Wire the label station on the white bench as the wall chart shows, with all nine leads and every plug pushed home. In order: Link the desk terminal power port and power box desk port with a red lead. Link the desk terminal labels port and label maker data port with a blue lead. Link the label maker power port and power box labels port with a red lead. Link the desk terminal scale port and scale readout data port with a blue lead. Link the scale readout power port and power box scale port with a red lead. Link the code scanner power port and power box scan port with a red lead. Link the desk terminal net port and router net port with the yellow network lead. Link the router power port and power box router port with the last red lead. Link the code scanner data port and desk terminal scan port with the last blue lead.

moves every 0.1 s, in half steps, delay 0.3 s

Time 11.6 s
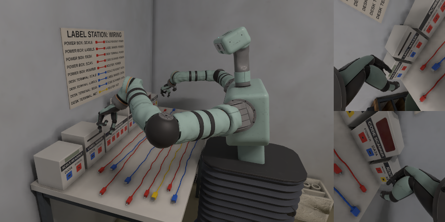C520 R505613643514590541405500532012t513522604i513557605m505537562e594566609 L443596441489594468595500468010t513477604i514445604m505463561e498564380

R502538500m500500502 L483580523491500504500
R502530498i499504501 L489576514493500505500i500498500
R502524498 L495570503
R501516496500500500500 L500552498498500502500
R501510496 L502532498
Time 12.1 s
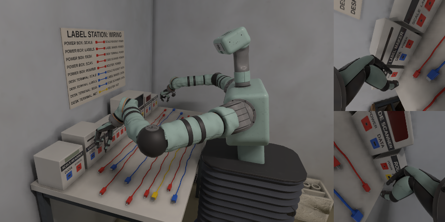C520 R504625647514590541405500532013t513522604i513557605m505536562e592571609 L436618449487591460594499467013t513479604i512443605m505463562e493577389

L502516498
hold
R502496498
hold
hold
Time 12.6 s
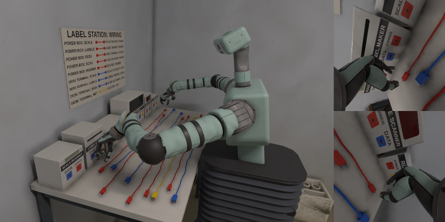C520 R504629647514590541405500532014t513521604i513558605m505537562e592573609 L436629449486590459594500467014t513479605i513442605m505463562e493582390

hold
L503496496
R501496496 L503494496
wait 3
R502514502 L498516502
R501534504 L495534505
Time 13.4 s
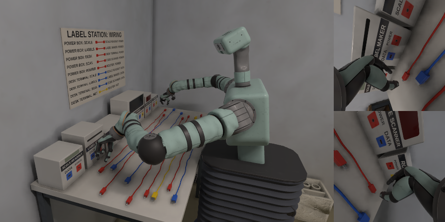C520 R504629647514590541405500532014t513521604i513558605m505537562e592573609 L436628449486590459594500467014t513479605i513442605m505463562e493582390

R500544502 L495544505
R500542500 L498544502
R502532500 L500534498
R502520498 L502522498
hold
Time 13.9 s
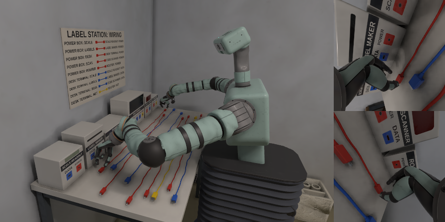C520 R504638648514590541405500532014t513521604i513558605m505537562e590578608 L435638450486590459595499467014t513479605i513442605m505463562e494586393

L502500498
hold
R500498498
hold
hold
R500494498t500502500i500497500 L500498498t500497500i500502500
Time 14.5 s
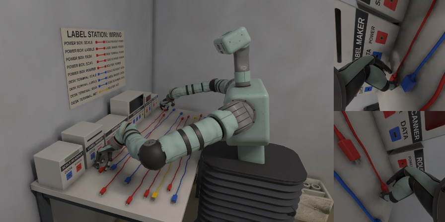C520 R504641648514590541405500532014t513521604i513558605m505537562e590580608 L435641450486590459594500467014t512479605i513442605m505463562e494588393

Rt500505500i500495500 Lt500494500i500504500
Ri500495500 Li500504500
R502496498t500504500i500495500 Lt500495500i500505500
Rt500503500i501495500 Lt500495500i500505500
Rt500503500i501495500 Lt501495500i501505500
Rt500504500i501495500 Lt501495500i501506500
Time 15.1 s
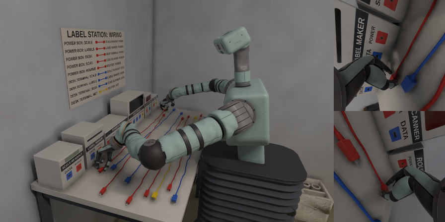C520 R504641648514590541405500532008t513525604i513554605m505536562e590580608 L435641450486590459594500467008t512475605i512444605m505463562e494588393

Rt499500500i500499500 Lt500497500i501506500
Rt500504499i500495498m500500499 Lt500497499i501505499
Rt501508497i501491496m500500497 Lt500493497i501508497m500500498
Rt501511497i501489496 Lt501489495i502512495m500500497
Ri502491497m500500497 Lt501489496
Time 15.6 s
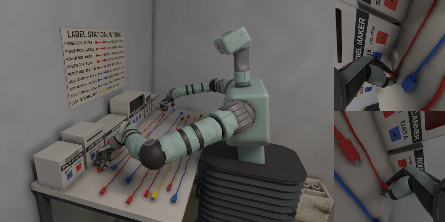C520 R504641648514590541405500532004t513526605i514550606m505536562e590580608 L435641450486590459594500467002t513471605i513448607m505463562e494588393

Rt501511497i502490497m500500497 Lt501489496m500500497
Lt501489497
Rt501510497m500500497 Lm500500497
hold
hold
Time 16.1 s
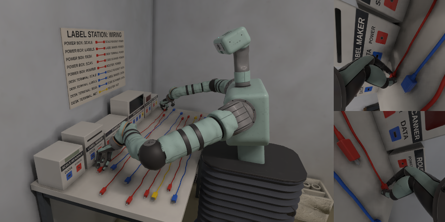C520 R504641648514590541405500532002t513528604i514549605m505537558e590580608 L435641450486590459594500467001t513470604i513449605m505463559e494588393

R500474492500496500500m500500498 L504478499502506500500m500500498
R497450485500492500500 L506458501502512500500
R493430472500482500500 L507452505500520500500t501492498i501508498m500500498
R490424457500472500500m500501498 L509454508500528500500t501495499i501505499
R485426448500466500500 L510456510500532500500
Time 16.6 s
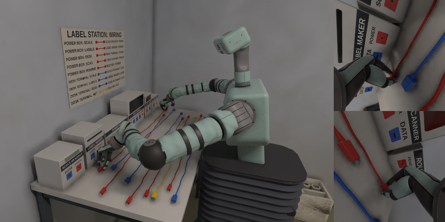C520 R503638647513590541405500530002t513528604i514549605m505537555e591577609 L435638450484590460593500464001t512470604i513449605m505463555e494586391

R482434442500464500500 L508458512500534500500t501494498i501506498m500500501
R478450433498462500500 L508458512502536500500
R474462424498462500500 L510458510502536500500e506470481
R471476417500464500500t503513496i501493497 L510462514500534500500t501492497i501507498
R471486415500464500500 L511466518500534500500i501508498
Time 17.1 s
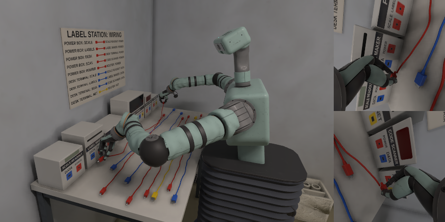C520 R499620635501590544400500503004t512526605i514547605m505538553e595568609 L437627454474590465580500439002t513471605i513449605m505463555e496579385

R472492413498462500500 L513470527502534500500i501507498m500500499
R472494411498462500500 L517476538500534498500t500495499i501506499
R472494413500464500500 L520482546500534498500m500500501
R470492413500464502500 L523488553502536500500
R470496413498464502500 L524490557502536500500
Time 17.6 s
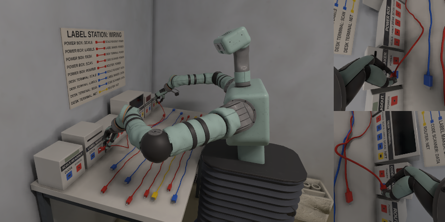C520 R491616612486590542405501468002t513528604i514548605m505538553e590569609 L439618460463590476555500417001t513470604i513449606m505463555e496574383

R472496413498464500500 L523492559500534500500
R472500413498464500500 L523494563500534500500
R472502413500462500500 L522496565500536500500
R472502413500462500500t503510497i501490497 L524498566502536500500
R470504413498464500500 L526500568502534500500
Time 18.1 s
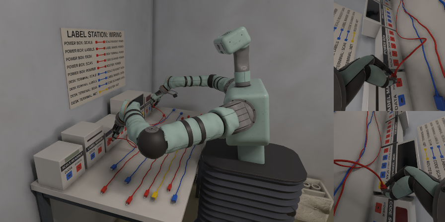C520 R482615588473590534422501438002t513528604i514548605m505538553e580574607 L445615476458590489525500403002t513470605i513449606m505463556e492575390

R470504413498464502500 L527504570500534500500t501494498
R471504415500464502500 L527506572500536500500
R472504420500466500500 L526506570502534500500t501493498i500507498
R476502424500468500500 L523506563502530500500t501492497i501508497m500500499
R481500439500474502500 L519504548500522500500t501491497i501509497
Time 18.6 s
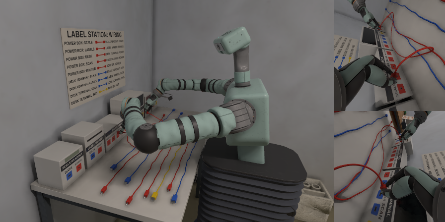C520 R473617564463590523448500414003t515528604i514549606m505538553e566581601 L451617496457590503492500400002t513470605i513449606m505463556e488578404

R489500461500484502500 L514502531500516500500t502490497i502510497m500499498
R496498479500492500500 L510498514t501491497i501508497
Rt500510497 L504496503502502500500t501494499i501505499
R502496498 Lm500500501
hold
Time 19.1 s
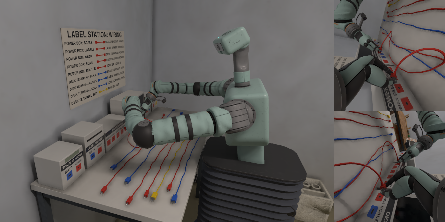C520 R467619548458590514470500405003t515528604i514549606m505538553e556584595 L455619510459590513470500405002t513470604i513449606m505462554e487581414

Lm500501502
hold
R502498500
hold
hold
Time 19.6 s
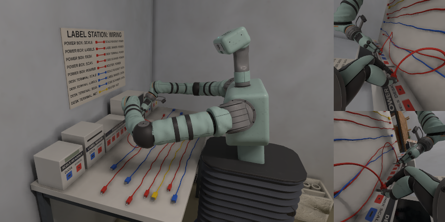C520 R467618548458590513470500405003t513528604i514549606m505538553e556584595 L455619510459590514469500405002t513470605i513448606m505463555e487581414

hold
hold
hold
hold
hold
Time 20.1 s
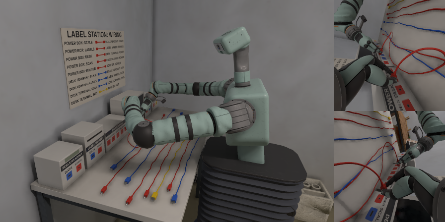C520 R467619548458590513470500405003t513528604i514549606m505538553e556584595 L455619510459590514470500405002t513470605i513448606m505463556e487581414

hold
hold
hold
hold
hold
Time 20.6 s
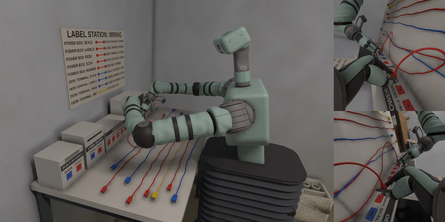C520 R467619548458590513470500405003t513528604i514549606m505538553e556584595 L455619510459590514470500405002t513470605i513448606m505463556e487581414

hold
hold
hold
hold
hold
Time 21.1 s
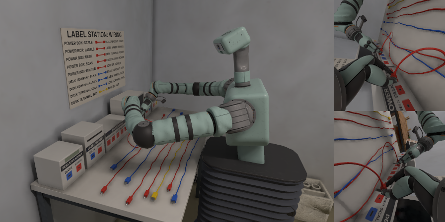C520 R467619548458590513470500405003t513528604i514549606m505538553e556584595 L455619510459590514470500405002t513470605i513448606m505463556e487581414

hold
hold
R498518498500494502500 L498520498501502504500
R492540499500488502500 L494542497503502507500
R484552499502486502500 L488552498502502509500
R480548500501486504500 L482550499502504511500
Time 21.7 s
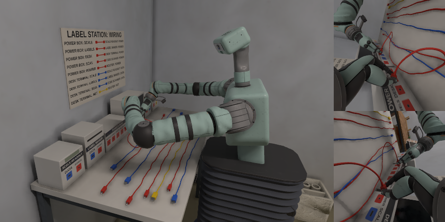C520 R467619548458590513471500404003t513528604i514549606m505538553e556585594 L455619510458590514469500405002t513470605i513448606m505463556e487582413

R479528502 L482530501
R479506504 L481508505
R485496505 L483498505
R489496504t503510497i501490496 L487496504
R489496504 L491496502
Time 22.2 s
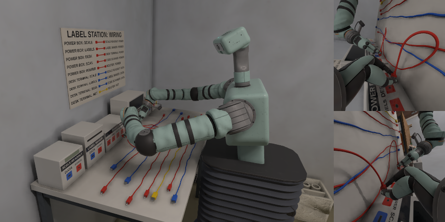C520 R462631548455589509481500402003t513528604i514549606m505538553e552592589 L450631510453587516467500406002t513470605i513448606m505463556e489589415

R491496502 L491496502
R496496501
Li501507497
Lt500494498i501508497
Lt500492497i501509497m500500499
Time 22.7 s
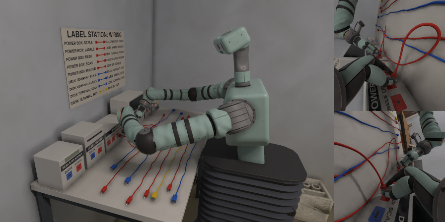C520 R458630549455589509480500402003t515528604i514548605m505538553e550591587 L447631512453587516467500406001t514470605i513448606m505463556e488589417

Lt500491497i501510497m500499498
Rt500515495i502487495 L500496500t501487495i502513495
R500498502502498502500t502525489i505477489m500500501 L498498500t502477490i504523490
R497498504502494502500t503532483i506470482 L496498499500502502500t503468482i506532482
R495498503500494502500 L496498499
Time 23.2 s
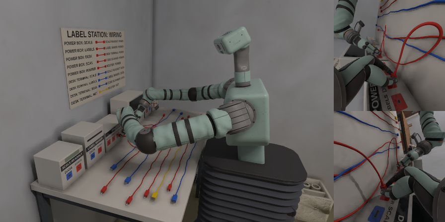C520 R458630549455589509480500402003t515528604i514548605m505538553e550592587 L447631512453587516467500406001t514470605i513449605m505463555e488589417

R495500503499496504500i507469481 L494498499502502502500m500500499
R495500505501496504500m500500499 L492500499t503469483
R493500505502494502500t502530484 L492500499500502500500
R491500506 L490500500500504500500
R488500508500498500500 L486500501
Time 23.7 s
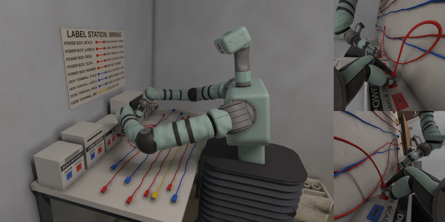C520 R457630550452588507485500401001t516530604i514548605m505538554e550592586 L446631512452586518465500406000t514468604i514449605m505462554e489590418

R486500508500498500500 L482502501
R484502507 L481502503500500502500
R486502508 L483502503
Rt499530484
hold
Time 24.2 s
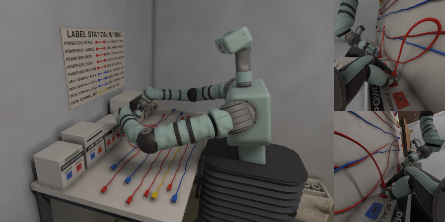C520 R456630551452587505489500401000t517530604i514548605m505538553e548592584 L445631512453586519463500407000t515468604i514449605m505462553e489590420

hold
R498502502t498521490i504476488 L496500497500500500500t500478490i504524489
R504502499t499507498i501493498 L503500496t500493498i501508498
Rt501500500i500501500 L502500498t500501500i500499500
R504496499t501500500 L502496498t501501500
R511476496500502500500 L507480495500496500500t500501500i500498500
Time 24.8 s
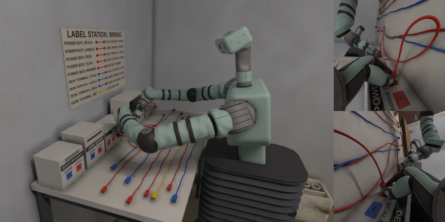C520 R456630551452587505489500401001t517530604i514549605m505538553e548592585 L445631512453586519462500407000t516468604i513449605m505462553e489590419

R522454494500506500500e512474523 L513464494500490500500t500499500i500501500
R539436489500518500500t500497499i500503499 L522458494500484500500t500503499i500498499
R553430490500528500500t498496500i499504500m500500502 L526460493500476498500t499505500i500498500m500500503
R555444510498532500500t496492500i499507500m500499506 L525464495500472498500t498508500i500496500m500501505e494472491
R552464536498534500500t496494501m500499504 L523470494500470498500t497506500i499498500m500502506
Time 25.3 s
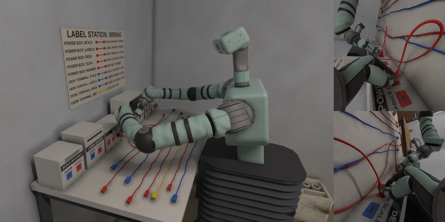C520 R459624550452587508484500401003t518529604i514550605m505538553e553587591 L446627512452586517468500405003t516470604i514447606m505462553e488586416

R550482558498536500500i500504500m500499506 L522472494500468498500t497505500i499498500
R549492572498536498500 L520472492500468498500m500500504
R548496580498536498500t499499500i500501500m500500504 L519474487500468498500
R548496582498536500500t499500500 L514478480500468498500m500500502
R548498582498536500500 L508482471500468498500m500500501
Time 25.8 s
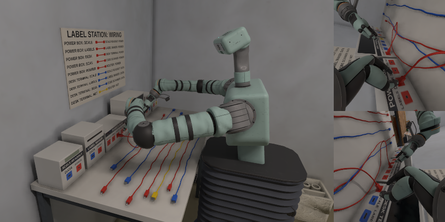C520 R473614559457587522453499411014t514521604i513558605m505536559e569579603 L452618509450587503495501400012t513478604i513443605m505464559e486580413

R548498582500536498500m500500501 L503488462500468498500
R547498584500536498500 L499494453500468498500
R545498584498536498500 L496496446500468498500
R545498584498536498500 L494498444500468498500
R546498582500536500500 L493498442500468498500
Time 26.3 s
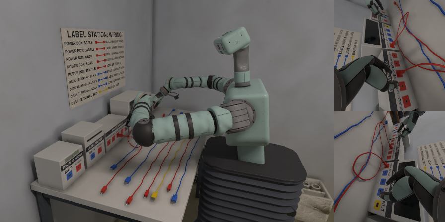C520 R486614583467588534426498433014t513521604i513558605m505536562e587571609 L454614502453587489525502403013t513479604i513442606m506464562e487578410

R548498582500536500500 L491500439500468498500
R548496582500538498500 L491500439500468498500
R547496584500538498500 L491498437500468498500
R545498584500536500500 L490498435500468498500
R545498584500536500500 L488500433500468498500
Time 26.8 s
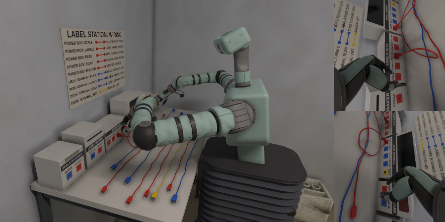C520 R499615607481589541408498462014t513521604i513558605m505536562e601563609 L452614486460589477553502415013t513479604i513442606m506464562e488577401

R547498584500536498500 L489500431498468498500
R547498584500536498500 L491500431498468498500
R546498582500536498500 L490504433500468498500
R542504577500536498500 L491512439500468498500
R538516568500536500500 L493522450500470500500
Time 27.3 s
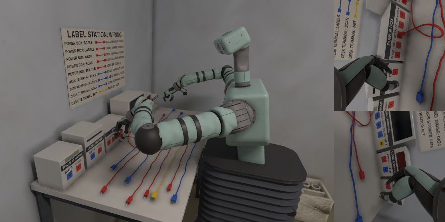C520 R512615631497590544400499495014t513521604i513558605m505536562e608556608 L449615467470589467576501435013t513479604i513442606m506464562e491575392

R526538548500534500500 L493540470500472500500
R514556525500532498500 L498556487498474498500
R504554509500520498500 L501550496498484498500
R500542500502508500500 L500534500500494500500
R501520496502504500500 L502514498
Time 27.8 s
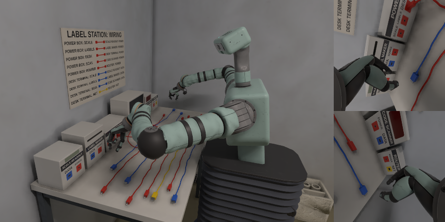C520 R521620649511590542403499526014t513521604i513558605m505536562e608558608 L448621455481590461590501457013t513479604i513442606m506464562e493576389

hold
hold
L500498498
hold
hold
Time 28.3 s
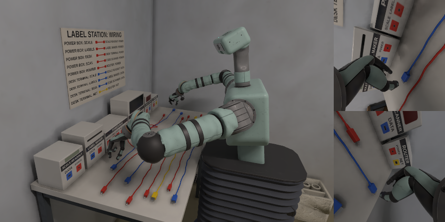C520 R522629650516590541407500536014t513521604i513558605m505536562e605565609 L448629455484590459593500464013t513479604i513442606m506464562e493581391

R501496496
hold
hold
hold
R500512498 L500514498
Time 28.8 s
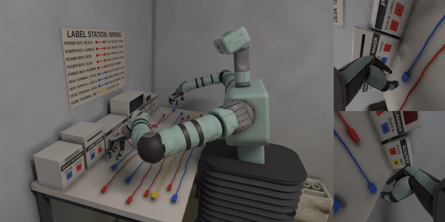C520 R521630650516590541406500535014t513521604i513558605m505536562e605565609 L447629455484590459593500464013t513479604i513442606m506464562e493581391

R500530498 L500532500500498500500
R500540498 L500540500
R500540498 L500540500e501518506
R502528498 L500532498e501512504
R502516498 L503520496
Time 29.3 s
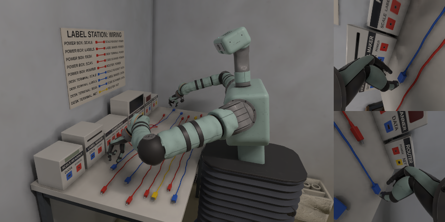C520 R521636650516590541407500535014t513521604i513558605m505536562e604569609 L447635455485590459594500465013t513479604i513442606m506464562e493584392

R502506498 L503508496
hold
hold
Rt500503500i500498500 Lt500498500i500504500
R501496496t500505500i500496500 Lt500496500i500506500
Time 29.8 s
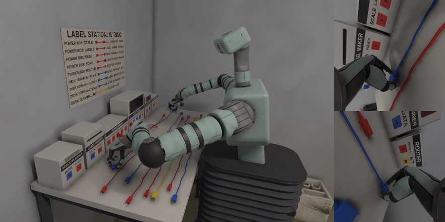C520 R521641650516590541406500535014t513521604i513558605m505536562e603572609 L447641455485590459594500465013t513479604i513442606m506464562e493586393

Ri500496500 Lt500496500
Rt500504500i500496500 Lt500496500i501507499
Rt500504500i500496500 Lt500497500i501507499
Rt500504500i500496500 Lt500501500i500502500
Rt500501500i500499500 Lt501496499i501505499
Rt500505498i500495498m500500499 Lt501491497i501508497m500500498
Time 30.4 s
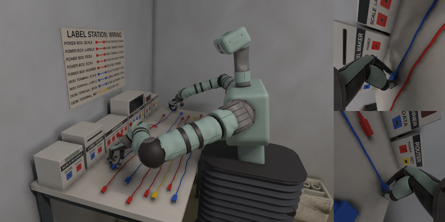C520 R521641650516590541406500535007t513526604i513554605m505536562e603572609 L447641455485590459594500465007t513475604i513448606m506464562e493586393

Rt501509497i502491497m500500497 Lt501489497i502510496m500500497
Rt501510497i502490497
Rt501510497i502490497m500500497 Li501509497m500500497
Ri501490497m500500497 L502498498t500494499i500505499
Lt500495499i500504499m500500497
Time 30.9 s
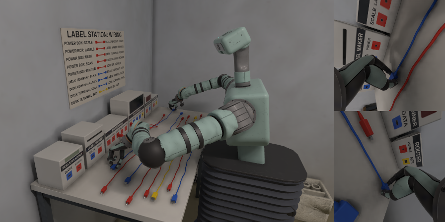C520 R521641650516590541406500535005t513527604i513552605m505536560e603572609 L447641455485590459594500465005t513475604i513450605m506464560e493586393

Rm500500497
Li501505499m500499498
Lm500499500
Rm500500498
R501484496500496500500 L500488498502502500500t501493498i501506498
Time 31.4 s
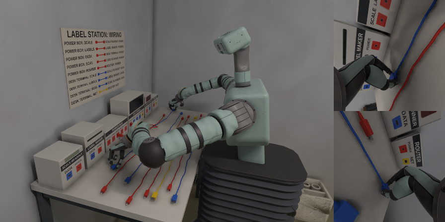C520 R521641650516590541406500535005t513527604i513552605m506536556e603572609 L447641455485590459594500465006t513475604i513449605m506463556e493586393

R497464493500490500500 L500472498502508500500t501492498i501508498m500500499
R496450487500482500500m500501499 L501460496500516500500t501494499i501506498m500500498
R495446481500474500500 L503460496500524500500t501496499i501505499m500500499
R492446476500468502500 L503462496500530500500
R490450476500464500500 L501466496500532500500t500495499m500500501
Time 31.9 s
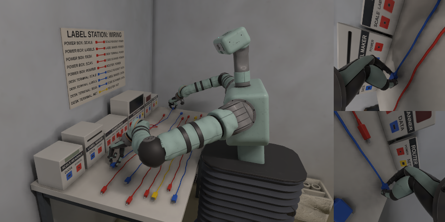C520 R520635649513590542404500528005t513527604i513552605m506537554e605567609 L447636455482590461591500459006t513475604i513449606m506463555e494583390

R489452473500462500500 L500468498500534500500
R487454471498464500500 L500468498502534500500i500505498
R484460466498464500500 L501468496502534500500i500506498
R479466457500462500500 L501468496500534500500t500493498
R473474448500462500500 L501468496500534498500t500492498i501508498m500500499
